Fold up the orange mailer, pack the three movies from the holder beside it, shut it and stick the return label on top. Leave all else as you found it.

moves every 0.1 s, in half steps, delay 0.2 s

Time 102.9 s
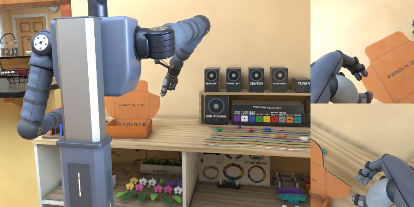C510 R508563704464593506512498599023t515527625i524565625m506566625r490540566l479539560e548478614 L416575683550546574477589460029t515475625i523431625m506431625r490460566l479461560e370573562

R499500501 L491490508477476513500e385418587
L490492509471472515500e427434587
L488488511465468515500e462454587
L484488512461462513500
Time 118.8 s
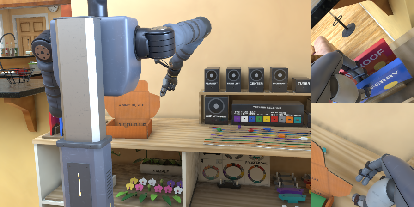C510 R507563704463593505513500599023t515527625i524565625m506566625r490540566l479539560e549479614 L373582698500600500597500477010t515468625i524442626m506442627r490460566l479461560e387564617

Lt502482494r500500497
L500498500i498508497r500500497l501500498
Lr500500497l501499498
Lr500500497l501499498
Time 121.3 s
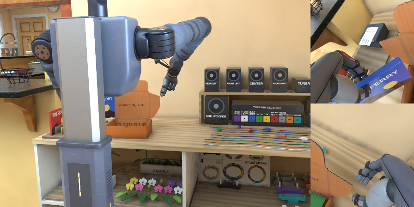C510 R507563704463593505513500599023t515527625i524565625m506566625r490540566l479539560e549479614 L425563687497600506557506418008t515465624i523442625m507442625r490457556l478458551e408567611

L591502497510560502500e481502503
L585500499508558500500e474498513
L575500500508552500500e459488529
L561500502507544499500e457482533
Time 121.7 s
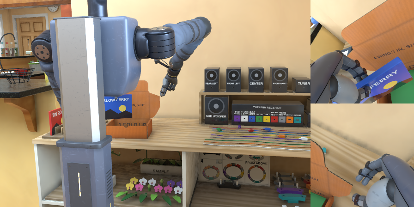C510 R507563704463593505513500599023t515527625i524565625m506566625r490540566l479539560e549479614 L446563686498599513515513402008t515465624i523442625m507442625r490457556l478458551e404568611

L548502503504534499500e466482531
L525500501503518500500e480488520
L507498502501506499500
hold
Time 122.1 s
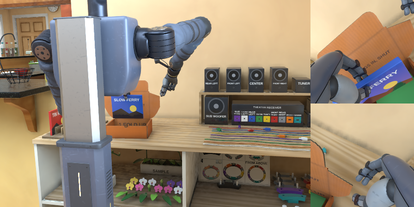C510 R507563704463593505513500599023t515527625i524565625m506566625r490540566l479539560e549479614 L458564686502599517486517402008t515465624i523442625m507442625r490457556l478458551e397565618

hold
hold
hold
L501512501507500499500e482502498
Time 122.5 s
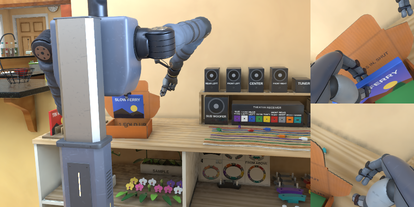C510 R507563704463593505513500599023t515527625i524565625m506566625r490540566l479539560e549479614 L459563686503598517485518403008t515465624i523442625m507442625r490457556l478458551e396564618

L503528506514502498500e468508488
L502538509521502497500
L502542509523502496500
L501548507523502496500
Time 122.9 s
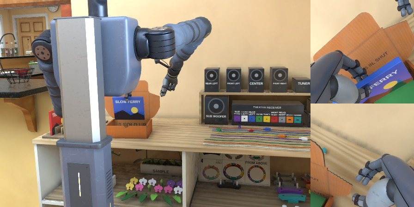C510 R507563704463593505513500599023t515527625i524565625m506566625r490540566l479539560e549479614 L459567687504597524484524404008t515465624i523442625m507442625r490457556l478458551e393565617

L500550506523502496500
L501548504521500497500
L500544506519500497500
L502534509514500498500
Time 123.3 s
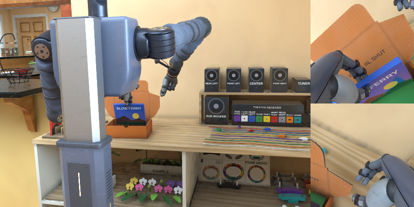C510 R507563704463593505513500599023t515527625i524565625m506566625r490540566l479539560e549479614 L460578690507591540484541410008t515465624i523442625m507442625r490457556l478458551e386569610

L501522513509500498500
L501514513504500499500
L499510511t502487496i500506498m499506497
L502506509497498500500t500496499i500502499m500502499
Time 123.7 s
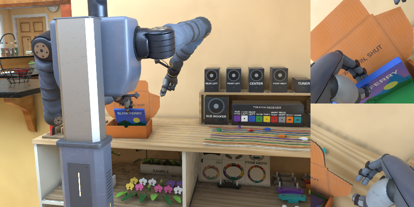C510 R507563704463593505513500599023t515527625i524565625m506566625r490540566l479539560e549479614 L460584692509587548485549414008t515465624i523442625m507442625r490457556l478458551e385571605

L504502507493498501500t500501500i500499500m500499500
L504504504486498502500t500502500i499498500m500498500e509492522
L501508501481498503500t500503500i499497500m500497500
L500512497480498505500t500504500i500496500m500496500
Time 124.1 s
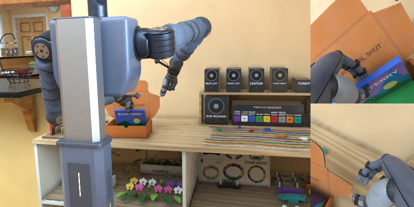C510 R507563704463593505513500599023t515527625i524565625m506566625r490540566l479539560e549479614 L460585694508589545486546412011t515466624i524440625m507441625r490457556l478458551e386571606

L500514494480498505500t500510500i500490500m500489500r500502504l501502502
L501514489481498503500r500501504l501503503
L499514487483498502500t500503500i500497500m499497500r500502507l501502506
L498512489486498502500t500507500i500493500m499493500l500501505e502494509
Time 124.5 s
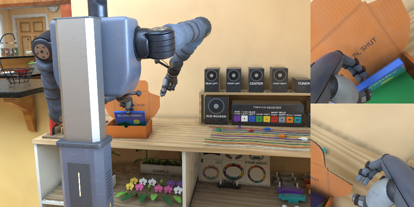C510 R507563704463593505513500599023t515527625i524565625m506566625r490540566l479539560e549479614 L460588693504595532486532406025t515473624i523434625m507433625r490458558l479459552e389569610

L499510493489498502500t500512500i500488500m500488500r500500504e495490515
L499510496490500501500m500488500r500500502l500500502e492490515
L499514496492500500500r500500502l500500502e492494512
L499516496493500501500e495496507
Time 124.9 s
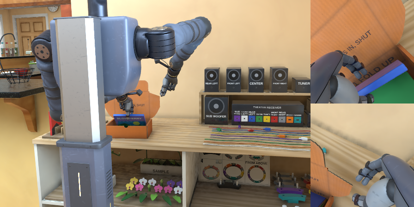C510 R507563704463593505513500599023t515527625i524565625m506566625r490540566l479539560e549479614 L460591690503598522487522403046t515484625i523423625m506423625r490459564l478461557e389568612

L499518496493500501500r500500502
L500518497493500501500
L502518496493500501500t500503500i500496500m500496500
L500518497494500500500t500510500i500491500m500491500
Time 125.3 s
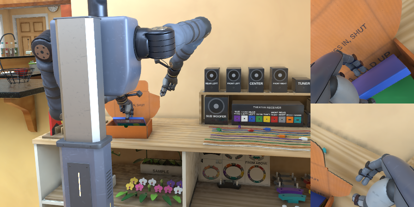C510 R507563704463593505513500599023t515527625i524565625m506566625r490540566l479539560e549479614 L460595689502599516487516402055t515489624i523419625m506419625r490459566l478461559e389567613

L499520499496500501500t500511500
L500522497496500501500t500509500
L500522497t500505499
L500522497497500500500
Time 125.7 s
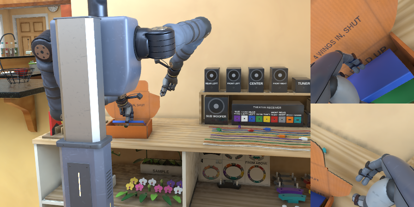C510 R507563704463593505513500599023t515527625i524565625m506566625r490540566l479539560e549479614 L460599688501599512487512402073t515499624i523411625m506410625r490459566l478461559e389567613

L500522500t500506499i500494500m500494500
L500522500504500499500
L500520500511500498500t500504500
L499516499514500498500
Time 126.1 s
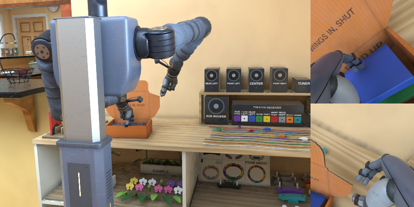C510 R507563704463593505513500599023t515527625i524565625m506566625r490540566l479539560e549479614 L460604688502599511487511402083t515505623i523407625m506407625r490459566l478461559e390568612

L499512496513500499500t500499501
L498508491507500499500t500497501
L498502489t500496501
Lt500496500
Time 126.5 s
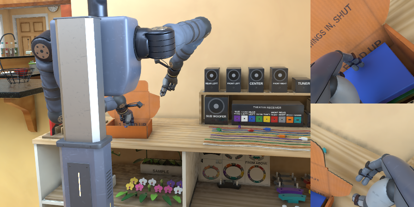C510 R507563704463593505513500599023t515527625i524565625m506566625r490540566l479539560e549479614 L460608688503598520487520403088t515507624i523404625m506404625r490459566l478461559e388570608

Lt500497500
hold
hold
L500474497499500501500t500495500i500505500m500504500
L500446494494500503500t500494500i500506500m500505500
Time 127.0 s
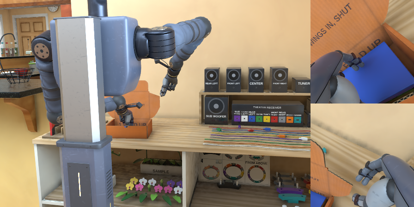C510 R507563704463593505513500599023t515527625i524565625m506566625r490540566l479539560e549479614 L460608686503598520487520403084t515503624i523404625m506404625r490459566l478461559e388570607

L499428496490500501500t500494500i500506500m500505500e500488527
L495426497490498501500t500491500i500508500m500508500e500486530
L470434503492490500500t500487500i500513500m500512500
L440446508494478500500t500487500i500513500m500512500
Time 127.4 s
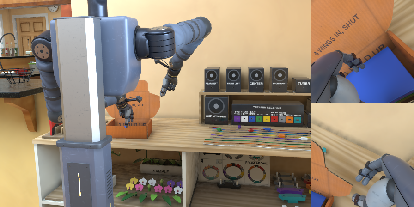C510 R507563704463593505513500599023t515527625i524565625m506566625r490540566l479539560e549479614 L460598686502599516487517402073t515497624i523410625m506408625r490459566l478461559e388569610

L413454513496468498500t500489500i500512500m500512500
L397456514496460498500t500490500i500511500m500512500
L389456516496454498500t500491500i500505500m500505500e471492504
L386458516496450498500t500498500i500504500m500505500e473490508
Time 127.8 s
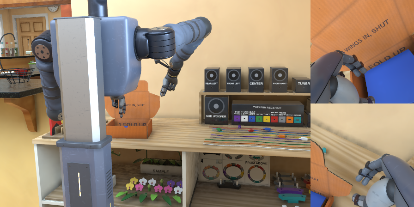C510 R507563704463593505513500599023t515527625i524565625m506566625r490540566l479539560e549479614 L448585687501599512502512401046t515484624i523424625m506422625r490459566l478461559e385567612

L386460519496450498500t500498500m500503500
L387464521496450498500m500502500r500500499
L393470521496452498500t500493499i500504500m500504499r500500498l501500499
L398476518497454500500t500498500i500501500m500501500r500501500l501500500
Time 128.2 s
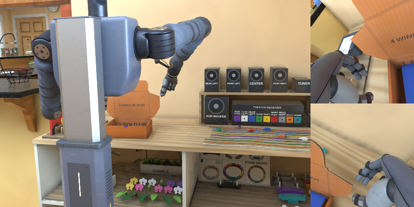C510 R507563704463593505513500599023t515527625i524565625m506566625r490540566l479539560e549479614 L423576690499600509536509407032t515478624i523431625m506430625r490459566l478461559e379566613

L401488518497456500500t500493499i500504500m500505499r500500499l500500499
L404496519497460500500t500502500i500498500m500499500r500500501l500500501e477488510
L404502519496460498500e477486510
L403502517497458497500e481486512
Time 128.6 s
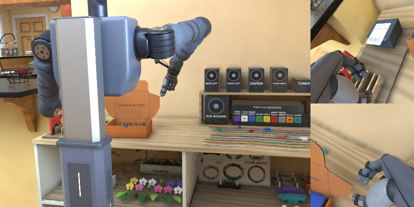C510 R507563704463593505513500599023t515527625i524565625m506566625r490540566l479539560e549479614 L401571695498600506566506425025t515473624i523433625m506432625r490460566l479461559e376564616

L403502514497460497500
L406502514496460498500
L413502513497462500500
L423502513497466500500
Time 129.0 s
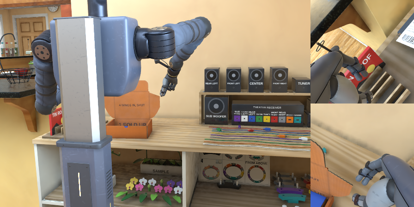C510 R507563704463593505513500599023t515527625i524565625m506566625r490540566l479539560e549479614 L380572698499600503586502448029t515475624i523431625m506431625r490460566l479461560e371561618

L434502510497472500500
L449500508499480501500
L470500503500488500500
L490500501
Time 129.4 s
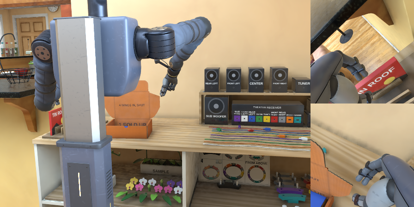C510 R507563704463593505513500599023t515527625i524565625m506566625r490540566l479539560e549479614 L362572701500600500596500472029t515475624i523431625m506431625r490460566l479461560e369557622

L500500500
hold
hold
hold
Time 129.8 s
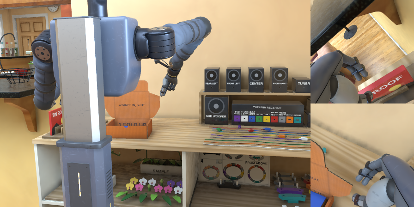C510 R507563704463593505513500599023t515527625i524565625m506566625r490540566l479539560e549479614 L358573702500600500597500477029t515475624i523431625m506431625r490460566l479461560e369556623

L500518500t500496500i500505500m500504500
L500538500
L500548500500502500500
L500544500t500499500i500501500m500501500
